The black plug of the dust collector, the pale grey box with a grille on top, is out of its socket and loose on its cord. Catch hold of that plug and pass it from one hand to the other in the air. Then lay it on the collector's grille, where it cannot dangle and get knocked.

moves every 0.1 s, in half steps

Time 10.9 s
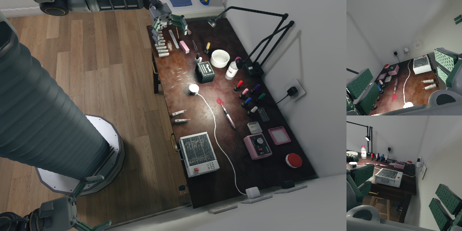C563 R462640252594515530529511405112e311625260 L510621402542511410410513459112e386612436

R498498498 L498496498
E497490
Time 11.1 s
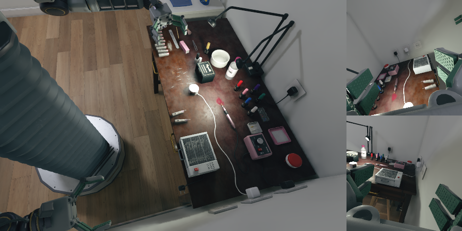C563 R462641252594515530529511405112e311625259 L510621402542511410410513459112e386612436

E491466
E484439
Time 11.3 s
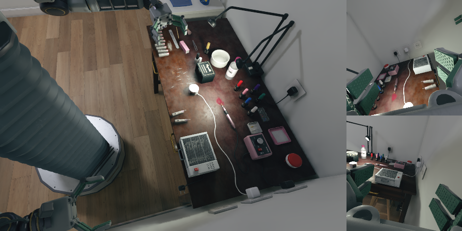C563 R462641252594515530529511405112e311625259 L510621402542511410410513459112e387612436

E480423
E481429
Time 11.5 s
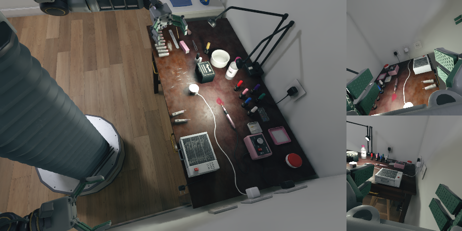C563 R462640252594515530529511405112e311625259 L510621402542511410410513459112e387612436

E488453
hold
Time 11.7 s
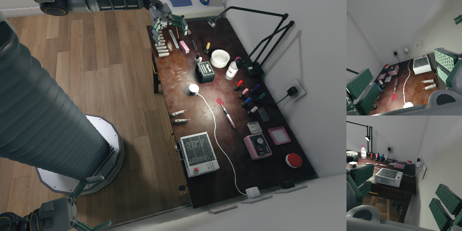C563 R462640252594515530529511405112e311625259 L510621402542511410410513459112e387612436

hold
hold
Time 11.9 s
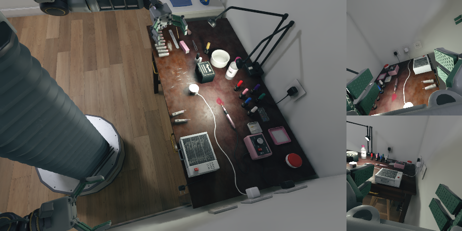C563 R462640252594515530529511405112e311625259 L510621402542511410410513459112e387612436

hold
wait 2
R499494504500500500460 L499490492504502494460
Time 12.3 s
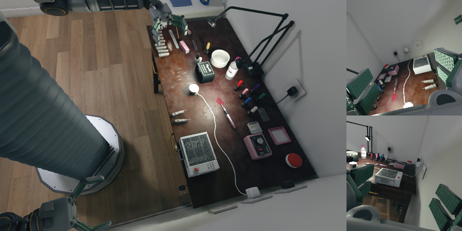C563 R462640252594515530529511405112e311625259 L510621402542511410410513459112e387612436

R502490508500500500460 L507482481511504488460
R508488512500500500460 L516470464519508481460
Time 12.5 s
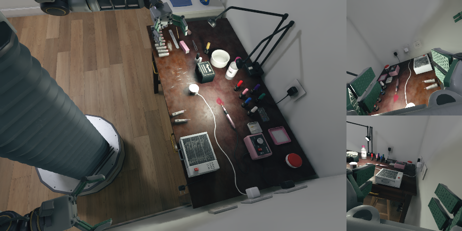C563 R463640253594515530529511405104e311625259 L511620400541512410410518461098e387612436

R511484515500502500466 L521458447528512474462
R517482522501502502500 L525448435533514466500
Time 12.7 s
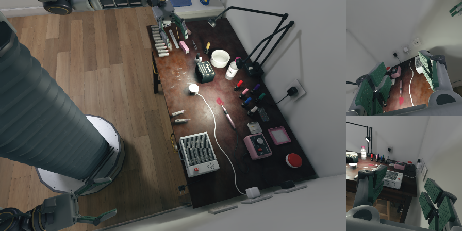C563 R464638254594515529528511405069e312625259 L514616394539518410410530467059e391611438

R524480528 L530442430538518461500
R531478530499502503500 L533440426538520461500
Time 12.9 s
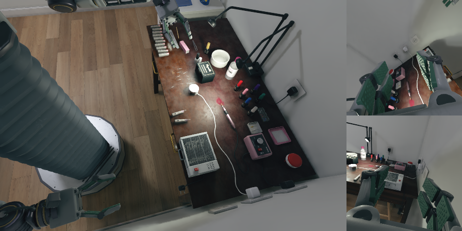C563 R467636257594516529528511405070e314626260 L517610387536525410414547478060e396609440

R537478530499502504500 L533442424538522461500
R540484527499502504500 L533442424536524461500
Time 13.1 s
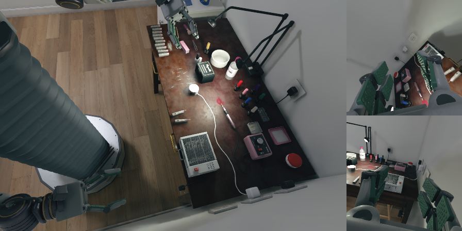C563 R472634261594517528527511404070e318626261 L521604378533533411421561493060e404606442

R543490524499502504500 L531440427534526462500
R547498516499504504500 L531440427534528462500
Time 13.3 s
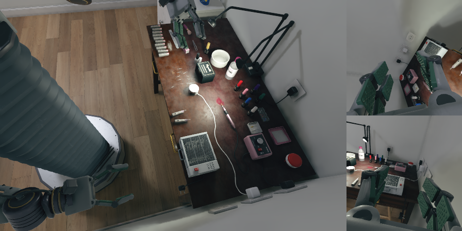C563 R477634263594519528526511404070e323627263 L525598370529540413431572509060e414602444

R549504509499504504500e556502524 L529442426533530464500
R545510504e554500516 L528444430529530467500
